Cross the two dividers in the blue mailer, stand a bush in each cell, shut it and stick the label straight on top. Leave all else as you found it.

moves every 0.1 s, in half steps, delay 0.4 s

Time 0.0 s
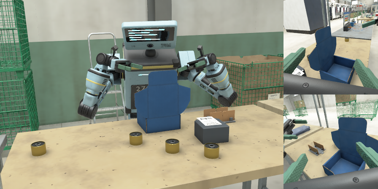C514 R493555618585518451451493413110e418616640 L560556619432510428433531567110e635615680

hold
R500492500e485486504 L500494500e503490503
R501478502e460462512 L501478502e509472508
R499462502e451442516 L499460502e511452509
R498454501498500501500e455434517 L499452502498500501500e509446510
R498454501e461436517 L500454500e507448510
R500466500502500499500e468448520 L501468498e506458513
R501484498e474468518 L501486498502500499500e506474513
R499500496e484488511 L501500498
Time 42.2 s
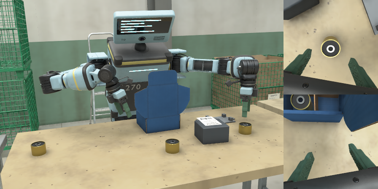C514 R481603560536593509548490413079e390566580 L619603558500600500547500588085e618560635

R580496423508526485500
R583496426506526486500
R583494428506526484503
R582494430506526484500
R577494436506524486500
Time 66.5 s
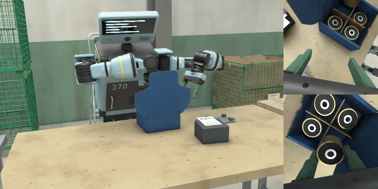C514 R510597580500600500589500455057e433552578 L558591603460587470439500579083e616561685

R507530481 L510478462498510507478
R506548484 L516468439497516511500
R502556493 L520458425496520516482
R500552500 L522454419495522518500
R501542502 L520454417492524517489
R501536502 L518458418494522516500e467488416
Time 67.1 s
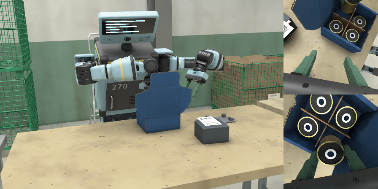C514 R511603577500600500589500455057e433556578 L560587595453584472445498584061e615561679

R501532502e500512500 L513462421496520516500
R498528501 L505474438495516512500
R500524500501502502510 L498486457496510507500
R499518502501502502504 L498496478
R496508501502500501500
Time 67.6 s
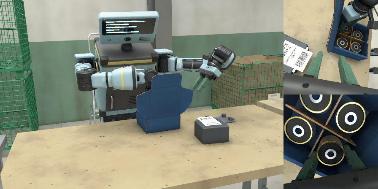C514 R512615578501600500589500455057e433562577 L565575573435573481466494594036e607559656

hold
R499498498
R499478498
R499450498
R500422500
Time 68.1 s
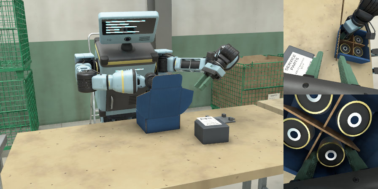C514 R511618578500600500589500455061e433563578 L565573567431571483470494595036e603559650

R496410507
R478418525503504497500
R454434534508510493494
R428450517513516488500
R411462495518522482492
